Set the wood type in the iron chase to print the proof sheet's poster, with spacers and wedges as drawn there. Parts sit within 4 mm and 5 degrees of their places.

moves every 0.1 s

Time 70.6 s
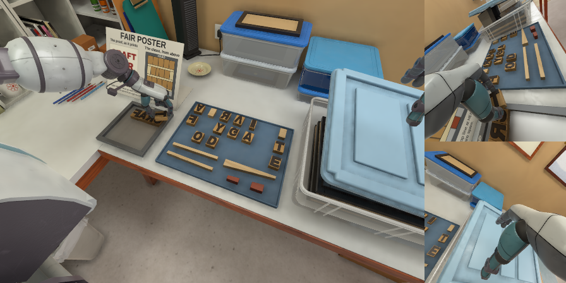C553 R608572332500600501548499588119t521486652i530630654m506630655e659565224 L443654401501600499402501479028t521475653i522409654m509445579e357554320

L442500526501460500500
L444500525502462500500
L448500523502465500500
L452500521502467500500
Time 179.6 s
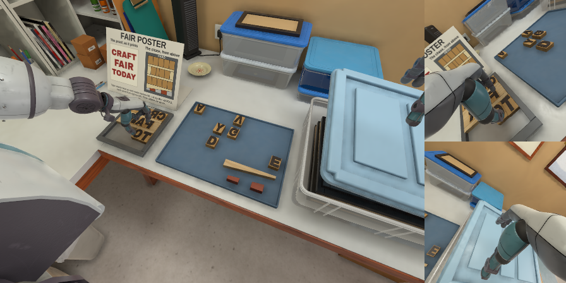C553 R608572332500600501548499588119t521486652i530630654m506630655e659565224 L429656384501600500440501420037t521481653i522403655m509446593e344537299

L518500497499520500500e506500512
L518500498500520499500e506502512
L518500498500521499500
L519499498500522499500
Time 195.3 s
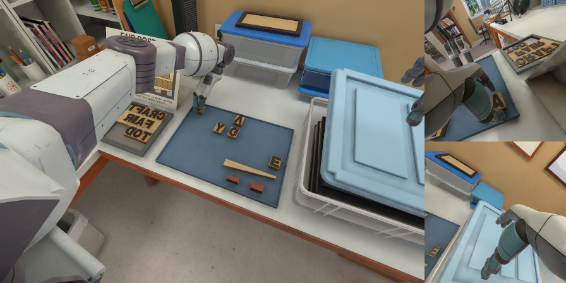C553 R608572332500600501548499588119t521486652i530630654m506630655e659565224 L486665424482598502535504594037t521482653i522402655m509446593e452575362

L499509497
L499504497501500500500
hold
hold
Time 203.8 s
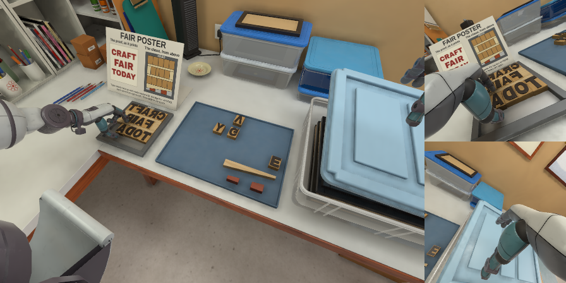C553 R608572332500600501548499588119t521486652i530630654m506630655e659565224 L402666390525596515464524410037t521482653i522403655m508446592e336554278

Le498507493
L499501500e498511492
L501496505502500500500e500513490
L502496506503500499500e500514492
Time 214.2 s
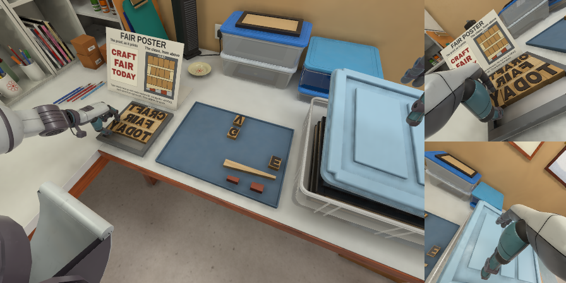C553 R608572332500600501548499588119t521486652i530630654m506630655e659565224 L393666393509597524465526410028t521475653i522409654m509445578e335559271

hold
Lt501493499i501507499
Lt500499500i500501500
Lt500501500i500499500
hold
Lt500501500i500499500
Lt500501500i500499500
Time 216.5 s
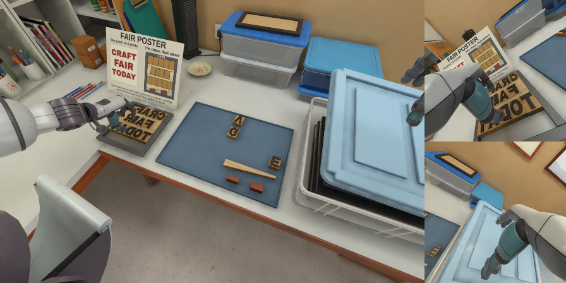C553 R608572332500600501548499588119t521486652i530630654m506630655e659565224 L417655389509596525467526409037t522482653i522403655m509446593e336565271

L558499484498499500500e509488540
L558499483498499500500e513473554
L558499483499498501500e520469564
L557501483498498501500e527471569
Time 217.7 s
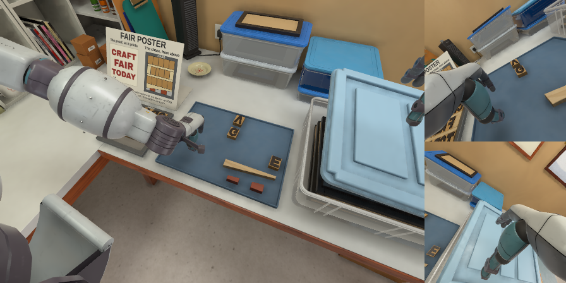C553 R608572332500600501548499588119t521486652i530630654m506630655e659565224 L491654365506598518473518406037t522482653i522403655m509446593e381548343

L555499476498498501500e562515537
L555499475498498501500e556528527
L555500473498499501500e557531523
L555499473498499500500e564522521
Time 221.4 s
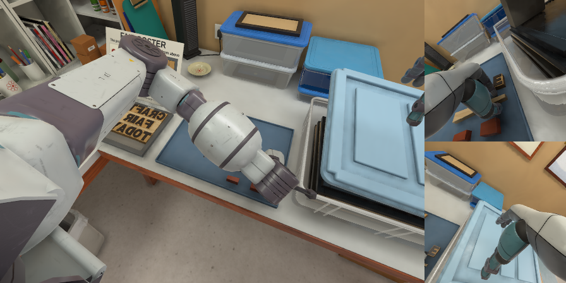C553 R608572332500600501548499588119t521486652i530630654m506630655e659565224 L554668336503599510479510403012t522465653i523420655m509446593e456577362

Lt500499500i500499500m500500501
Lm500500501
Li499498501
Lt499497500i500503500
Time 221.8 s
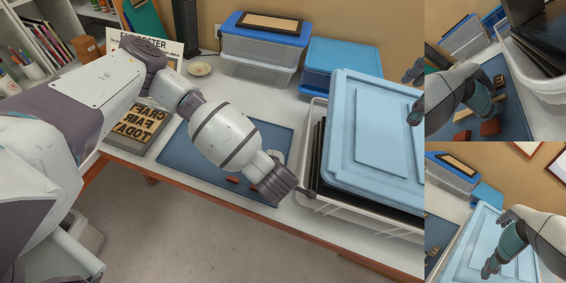C553 R608572332500600501548499588119t521486652i530630654m506630655e659565224 L554668336503599510479510403011t522464653i523420655m509446593e456577362

Lt500495500i501505500
Lt500495500i501505500
Lt500496500i500504500
Lt500496500i500504500
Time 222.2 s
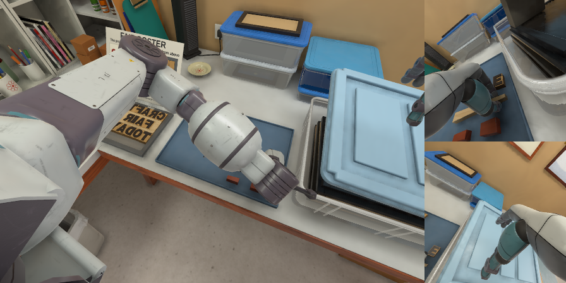C553 R608572332500600501548499588119t521486652i530630654m506630655e659565224 L554668336503599510479510403004t522459653i524425655m509446593e456577362

Lt500496500i501505500
Lt500498500i500501500
Lt500493497i501508497m500500498
L500501500t501484494i502516494m500501496
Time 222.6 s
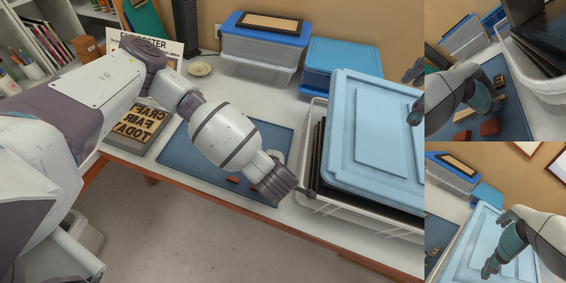C553 R608572332500600501548499588119t521486652i530630654m506630655e659565224 L554668336503599510479510403000t521457653i524428655m509446592e456577362

L500499500t502478491i504522491
L500489500m500500496
L499478501m500500496e497486504
L491472505t503479493m500500496e488479505
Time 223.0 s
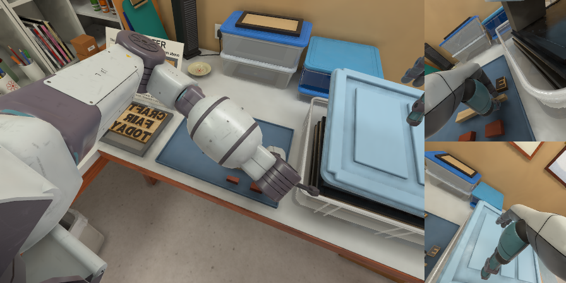C553 R608572332500600501548499588119t521486652i530630654m506630655e659565224 L553661336503599510479510403000t521455652i524428654m509446587e455574363

L481472511m500500496e475477506
L466482520m500500496e457479504
L454493526500501501500e443482500
L448498529m500500496e436483496
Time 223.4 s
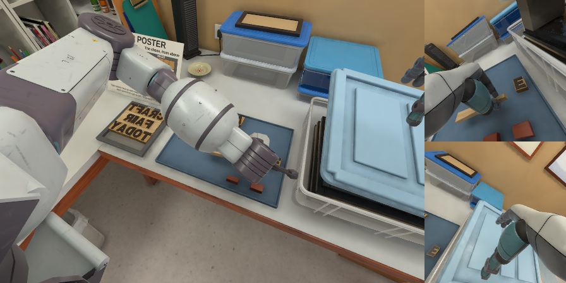C553 R608572332500600501548499588119t521486652i530630654m506630655e659565224 L538655345503599510478511403000t521455653i524428654m509446583e438566364

L447499528e434484491
L447500526e434486487
L448497525m500498498e435485482
L447500522500500501500e436485479
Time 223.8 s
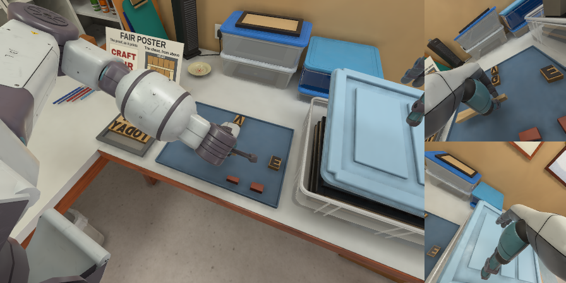C553 R608572332500600501548499588119t521486652i530630654m506630655e659565224 L515655356503599510478510403000t522455653i524428654m509445579e410559358

L446498522e436486473
L445499520500501501500e436488468
L444499518e438489464
L444499515e440489460
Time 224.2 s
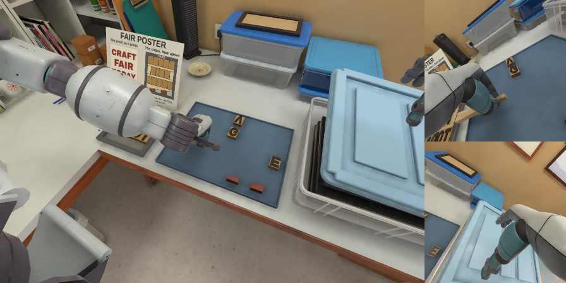C553 R608572332500600501548499588119t521486652i530630654m506630655e659565224 L491654363502599510477510403000t521455653i524428654m509444579e383553344

L444499513e441493454
L443498511e442497447
L441500509
L441499508
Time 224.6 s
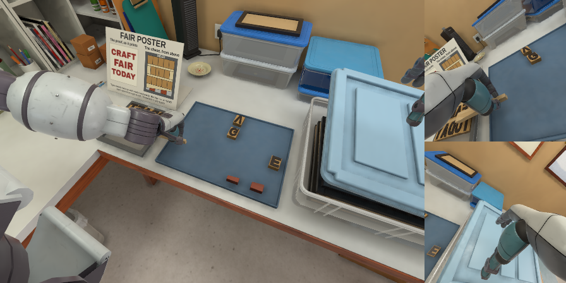C553 R608572331500600501548499588119t521486652i530630654m506630655e659565224 L469654367501599510477510403000t522455653i524428654m509444579e359551322

L441498507
L440499504500501501500
L440499503
L441499502
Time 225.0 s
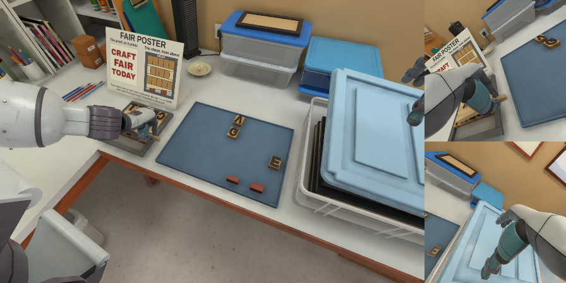C553 R608572331500600501548499588119t521486652i530630654m506630655e659565224 L444653369501599510476510404000t521455653i524428654m509444579e343547297

L444501501e478490448
L458505501e486494464
L474508501e494498482
L488508501
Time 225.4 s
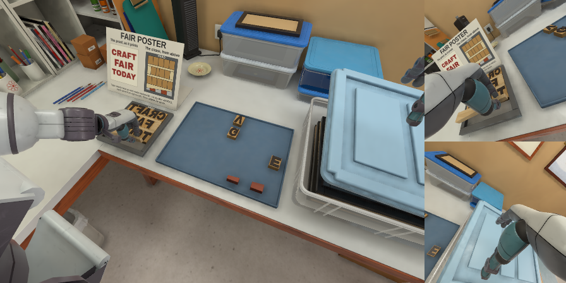C553 R608572332500600501548499588119t521486652i530630654m506630655e659565224 L425656369501599510476510404000t521455653i524428654m509444579e337545281

hold
hold
hold
L500507500500500499500
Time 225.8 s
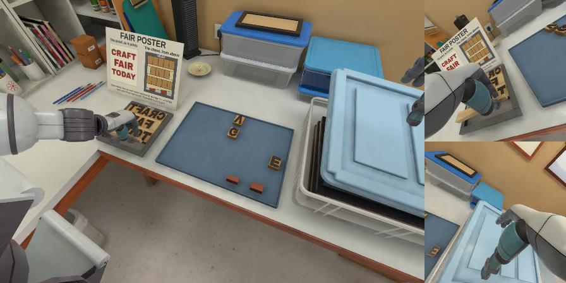C553 R608572332500600501548499588119t521486652i530630654m506630655e659565224 L424656369501599510476510404000t521455653i524428654m509444579e337545281

L499515501499500497500
L499517502
L499513501499500499500
L498508501
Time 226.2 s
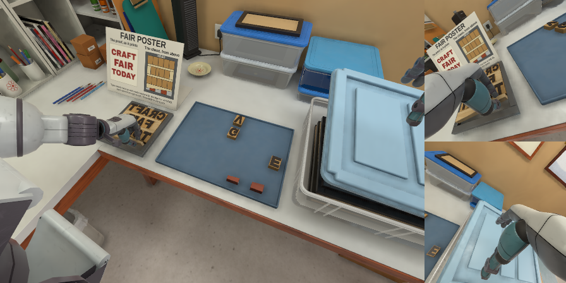C553 R608572332500600501548499588119t521486652i530630654m506630655e659565224 L424663369504600509476509403000t521455653i524428654m509444579e338546284

L496503501
L497502501
L499504500
L500505500
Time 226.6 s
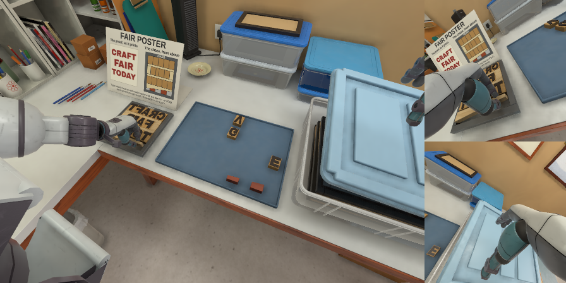C553 R608572332500600501548499588119t521486652i530630654m506630655e659565224 L423664370504600509476509403000t522455653i524428654m509444579e338546285

L500505500
hold
L499501500
hold
hold
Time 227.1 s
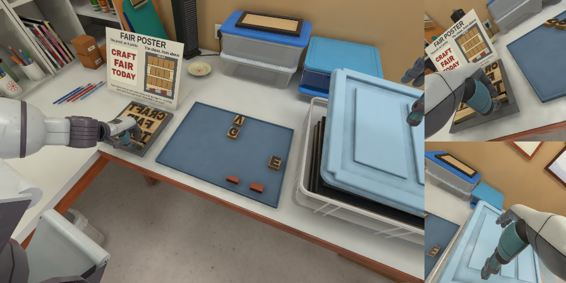C553 R608572332500600501548499588119t521486652i530630654m506630655e659565224 L423665370504600509476509403000t522455653i524428654m509444579e338546286

Lt503484495i503516494
Lt501495498i501506498
Lt500501500i499500500
Li499499500
hold
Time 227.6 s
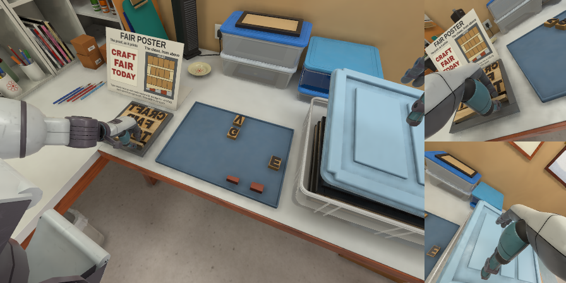C553 R608572332500600501548499588119t521486652i530630654m506630655e659565224 L423665370504600509476509403002t522458653i524427655m509444579e338546286

Lt500500499i500499500
Lt500502500i500497500
Lt499508500i499492500m500501503
Lt499513500i498487499m500500505
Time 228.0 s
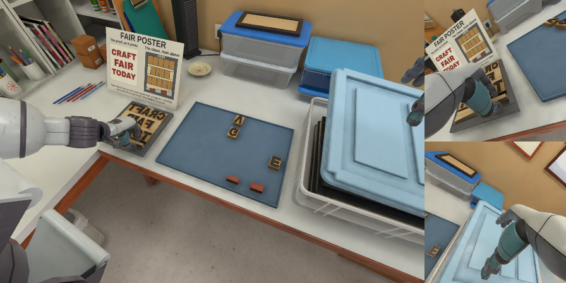C553 R608572332500600501548499588119t521486652i530630654m506630655e659565224 L423665370504600509476509403006t522461652i524425654m509445580e338546286

Lt500513500i498481499m500501510
Lt500517501i497476500
Lt500517500i497474500m500499505
Lt500514500i497474501m500500503
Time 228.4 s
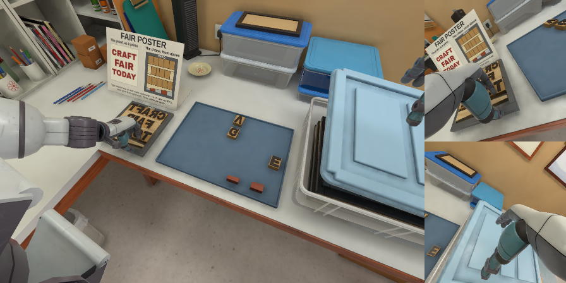C553 R608572332500600501548499588119t521486652i530630654m506630655e659565225 L423665369504600509476509403030t521479653i523414651m509445589e338546286

Lt500506500i497474501m500500504
Lt500498500i499492501
L500500500t500495501i500504502
L500498499t500495501i501511502
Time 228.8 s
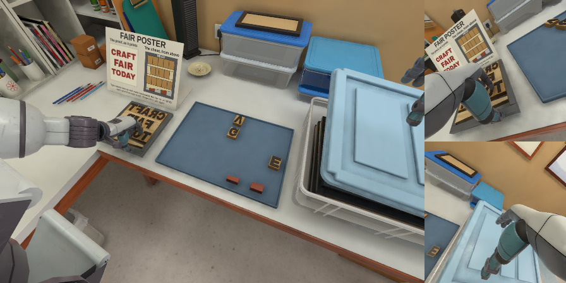C553 R608572332500600501548499588119t521486652i530630654m506630655e659565224 L423665370504600509476510403039t521480653i520395654m509445593e338546285

L500498499i501512501
L500497500501500500500i501511500
L501498502506500499500i501509500
L501499503510500498500i501507500e499504496
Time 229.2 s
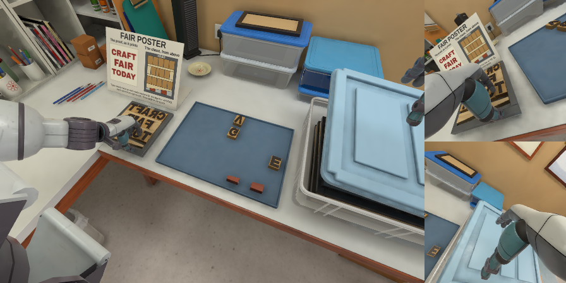C553 R608572332500600501548499588119t521486652i530630654m506630655e659565224 L423664371505599514477515404032t521478654i521407655m509445593e338547284

L501500504511500497500
L502501504510500497500i500501500e501505501
L503504507508500498500i500498500e503502509
L504506510t501499499i500497500e504501513
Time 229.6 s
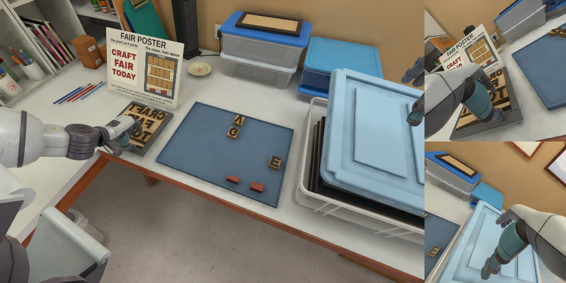C553 R608572332500600501548499588119t521486652i530630654m506630655e659565225 L424663373507596525477526406031t521478654i522409655m509445593e338548285

L504507512502500499500e506501516
L504504513e505499514
L504500510500500500500t500501500e505496513
L503499507
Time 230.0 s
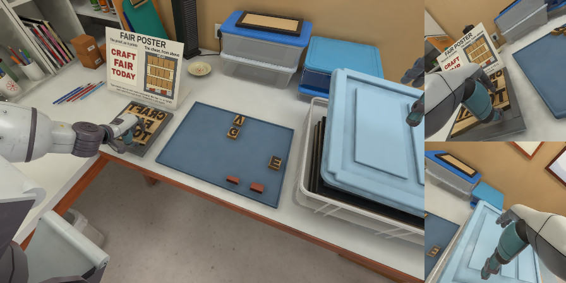C553 R608572332500600501548499588119t521486652i530630654m506630655e659565224 L426665377508596526477527407032t521478653i522406655m509445593e340547290

L502498505
L501499504499500500500
L500498501
L499496499497500501500t500496501
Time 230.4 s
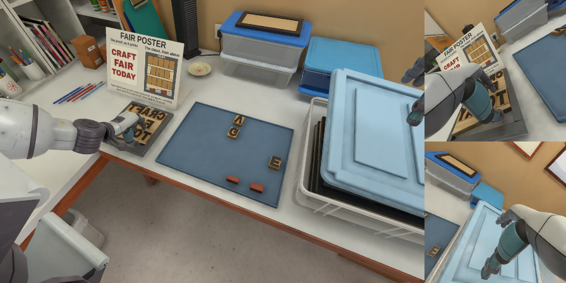C553 R608572332500600501548499588119t521486652i530630654m506630655e659565224 L426664379508596525477526406035t521481653i522406655m509445593e341547291

L499490500492500503500t500495500e500491499
L501484502487500504500t500498500e502485504
L512482497485505504500e503485507
L530483488486514505500t500501500
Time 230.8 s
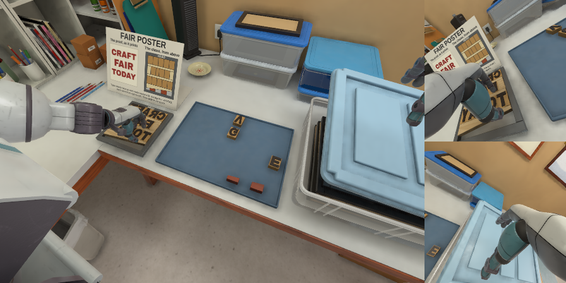C553 R608572332500600501548499588119t521486652i530630654m506630655e659565224 L429658377503600507471508405031t521477653i522406655m509445593e341542292

L544486480490522504500
L552493474495527502500
L555498472499528500500
L556499471500529499500
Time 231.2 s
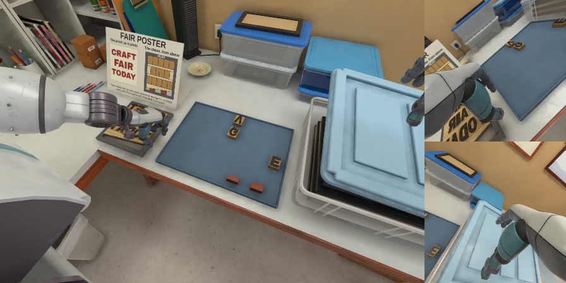C553 R608572332500600501548499588119t521486652i530630654m506630655e659565224 L451655366501600501437501422031t521477653i522406655m509445593e344543300

L555499471500529499500
L556499471500529499500
L556500471500528499500
L556500471500528499500
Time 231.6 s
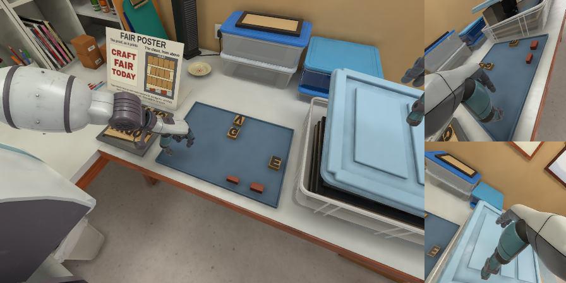C553 R608572332500600501548499588119t521486652i530630654m506630655e659565224 L475655354501600501411502455031t521477653i522406655m509445593e351550312

L556499471499529499500
L555499471499529499500
L555499471500529499500e538522539
L556499471500529499500e544521541
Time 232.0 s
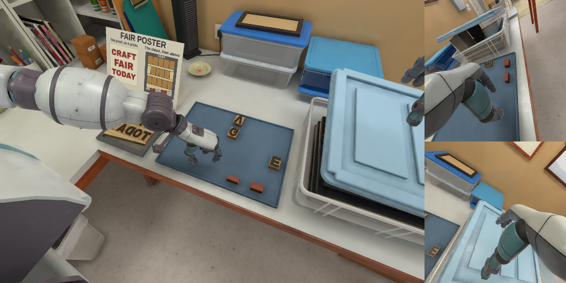C553 R608572332500600501548499588119t521486652i530630654m506630655e659565224 L499654342502600501400502497031t521477653i522406655m509445593e364560327

L555499473500528499500e548521540
L553501473499527500500e552522538
L544505477499522500500e547518531
L529510485499515499500e534514520
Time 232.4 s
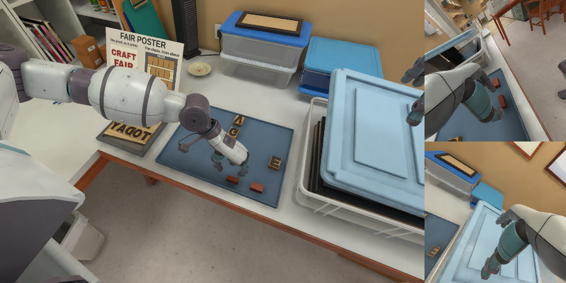C553 R608572332500600501548499588119t521486652i530630654m506630655e659565224 L519656332502600499405503532031t521477653i522406655m509445593e385569343

L514513492500508499500
L504507497
hold
hold
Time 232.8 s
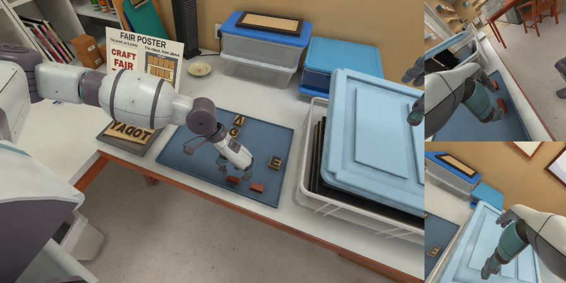C553 R608572332500600501548499588119t521486652i530630654m506630655e659565224 L522658331503600499407503536031t521477653i522406655m509445593e390571346

hold
L500507502
L500513503
L500516503
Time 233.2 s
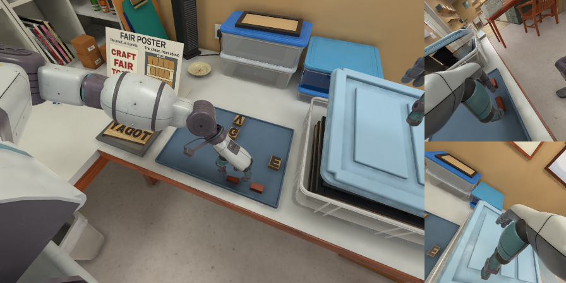C553 R608572332500600501548499588119t521486652i530630654m506630655e659565224 L522662331503600499407503536031t521477653i522406655m509445593e390572346

L500515502
L500514500
L499512500
L499507500
